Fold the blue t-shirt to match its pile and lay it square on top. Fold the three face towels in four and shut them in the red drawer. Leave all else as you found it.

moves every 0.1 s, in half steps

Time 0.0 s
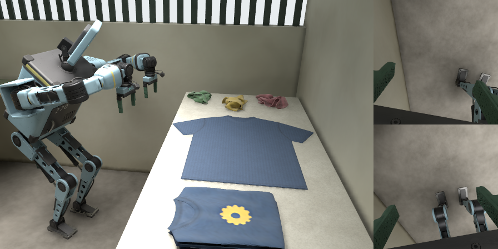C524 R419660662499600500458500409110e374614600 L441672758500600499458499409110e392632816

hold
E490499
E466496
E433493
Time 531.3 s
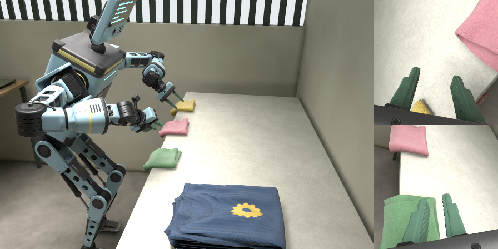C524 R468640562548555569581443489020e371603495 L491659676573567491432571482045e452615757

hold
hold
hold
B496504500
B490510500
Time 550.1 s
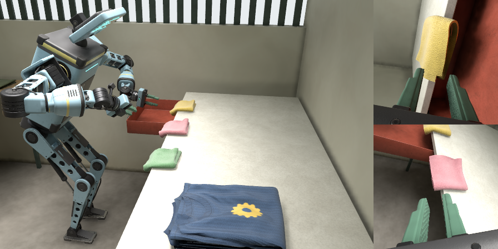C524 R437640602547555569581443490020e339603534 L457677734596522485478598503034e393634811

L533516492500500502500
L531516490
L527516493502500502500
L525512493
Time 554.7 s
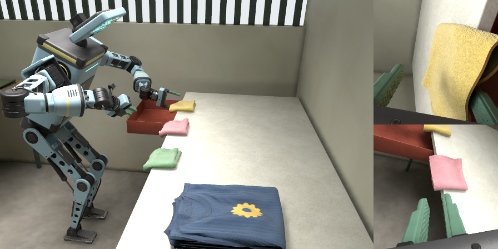C524 R437640602547555569581443490020e339603534 L488673727596524486476597504086e408633801

L498510500500500500460
L496520501500500500460
L494526501500500500460
L494526501500500500460
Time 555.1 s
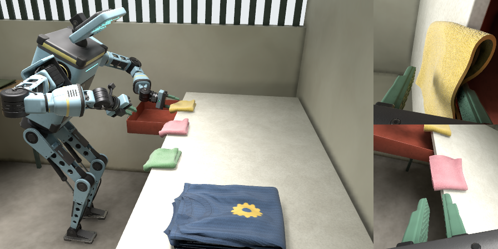C524 R437640602547555569581443490020e339603534 L488678727596524486476597504049e408635800

L494524501500500500460
L494522501500500500460
L496516501500500500473
hold
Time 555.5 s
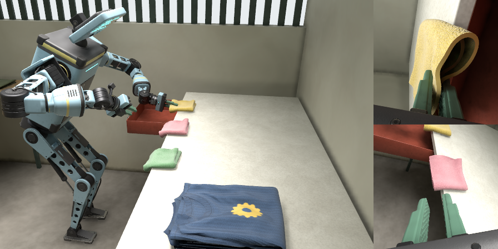C524 R437640602547555569581443490020e339603534 L487681727596523486477597504010e407637799

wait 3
L498502500
L496496501501500504500
L494490501501500506500
L494484501501500506500
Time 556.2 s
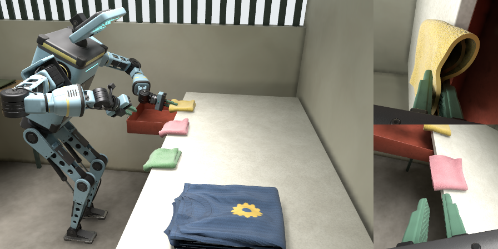C524 R437640602547555569581443490020e339603534 L486680727596525486475597504010e407636800

L494480503501500504500
L493476505501500506500
L490472503501500506500
L488468503501500508500e500472512
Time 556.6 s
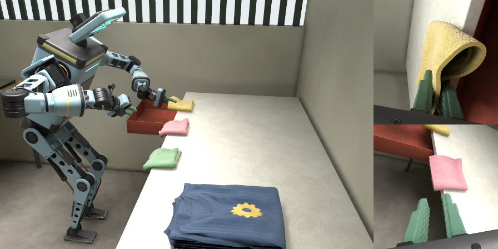C524 R437640602547555569581443490020e339603534 L484675728594530486471595505010e406633802

L487468506501500508500e498470514
L485468508502500512500
L481470510502500514500
L481468510502500516500
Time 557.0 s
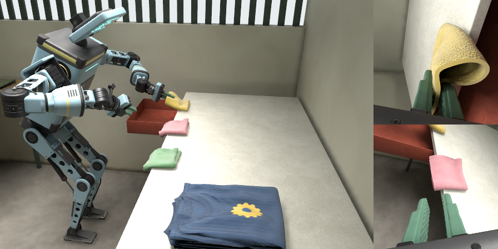C524 R437640602547555569581443490020e339603534 L481668729592537486463593506010e405626806

L479470513502498516500
L477472513502500516500
L478474515504500516500
L480476515504500514500
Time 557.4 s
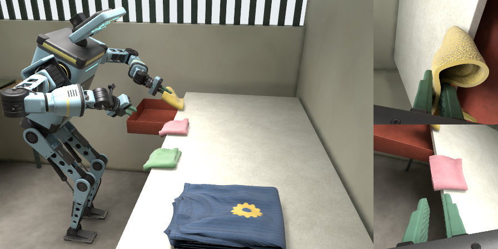C524 R437640602547555569581443490020e339603534 L476662732587548487453588507010e403620810

L481480512502500512500
L485484512502500512500
L485486512501500510500
L487488512501498508500
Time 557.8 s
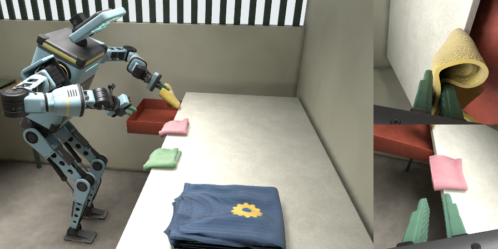C524 R437640602547555569581443490020e339603534 L472658734583554487447584508010e400616812

L489490507501500508500
L493494505501500506500
hold
hold
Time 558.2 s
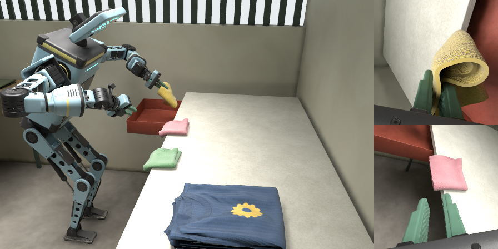C524 R437640602547555569581443490020e339603534 L470656736581557488443582508010e399615813

hold
hold
hold
hold
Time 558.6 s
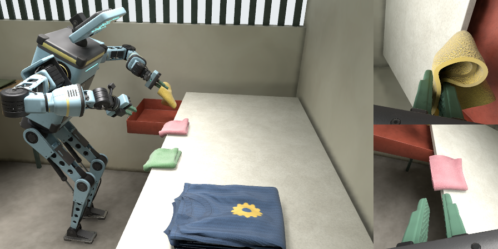C524 R437640602547555569581443490020e339603534 L470656736581557488443582508010e399615813

hold
hold
hold
hold
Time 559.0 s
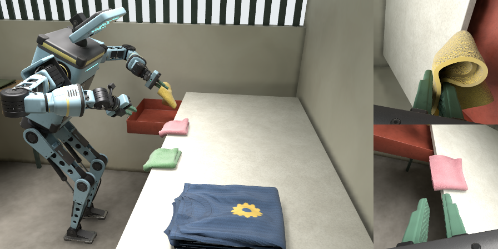C524 R437640602547555569581443490020e339603534 L470656736581557488443582508010e399615813

hold
hold
hold
hold
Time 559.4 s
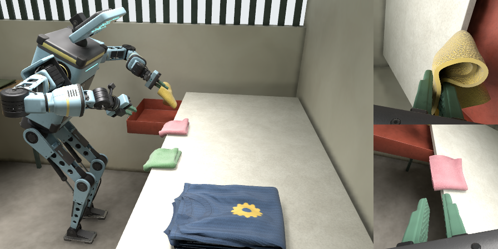C524 R437640602547555569581443490020e339603534 L470656736581557488443582508010e399615813

hold
hold
hold
hold
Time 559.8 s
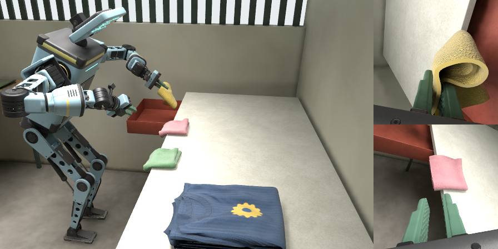C524 R437640602547555569581443490020e339603534 L470656736581557488443582508010e399615813

hold
hold
hold
hold
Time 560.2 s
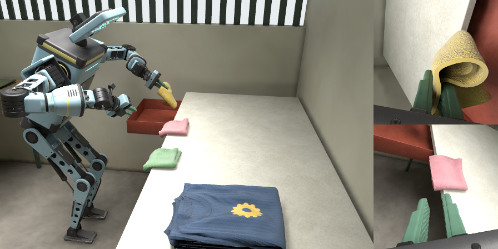C524 R437640602547555569581443490020e339603534 L470656736581557488443582508010e399615813

hold
L497504506498498500500
L496506513496498497500
L494508515493498495500
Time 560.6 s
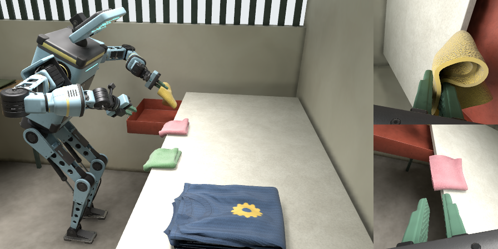C524 R437640602547555569581443490020e339603534 L470657736582557488444582507010e397615814

L492510517491496495500
L492512519491494495500
L493514521489494493500
L491514523487494492500
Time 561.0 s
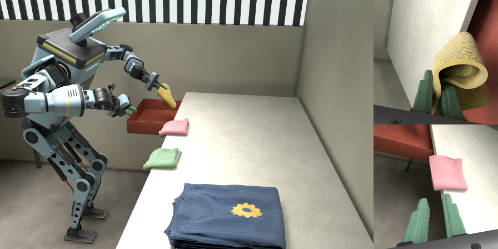C524 R437640602547555569581443490020e339603534 L469659740585552487448585501010e392615817

L491516525487494492500
L495518523485494490500
L497518523483494490500
L497520521483494490500
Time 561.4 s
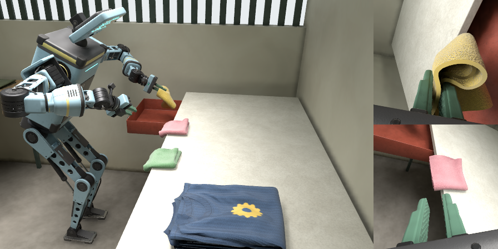C524 R437640602547555569581443490020e339603534 L467663746589543486455588488010e386616819

L499520520481492490500
L500520518481492490500
L500520518481494490500
L500520516483494492500
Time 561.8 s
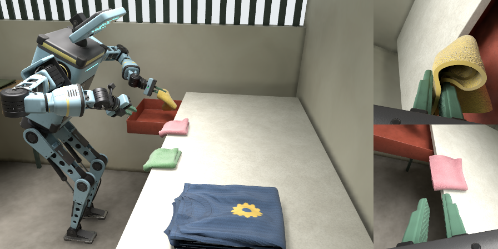C524 R437640602547555569581443490020e339603534 L467668751593535485462589474010e383617820

L500518514483494492500
L500516512485496492500
L499516510487496494500
L501514506489496495500
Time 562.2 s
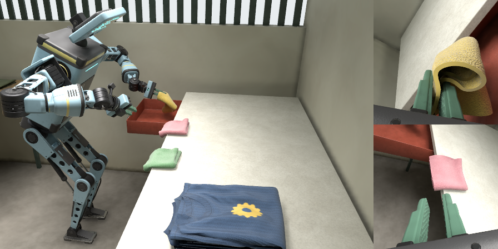C524 R437640602547555569581443490020e339603534 L467671753595528485468588464010e383619820

L501510504489496495500
L501510504489498495500
L501508506492498497500
hold
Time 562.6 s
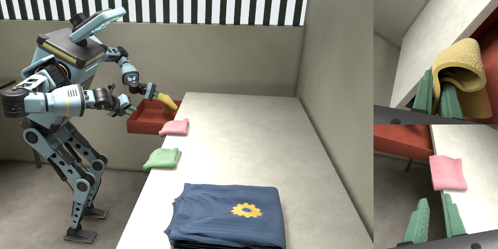C524 R437640602547555569581443490020e339603534 L467674754596525485471586457010e383621820

L500502500498498498500
hold
hold
hold
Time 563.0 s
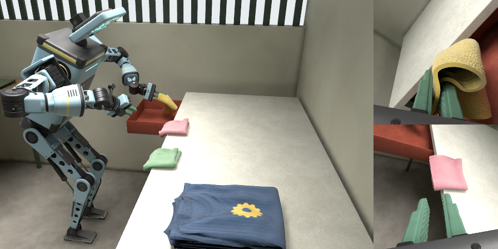C524 R437640602547555569581443490020e339603534 L467674754596524485472586457010e383621820

hold
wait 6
L507500505
L513502510
L518504512
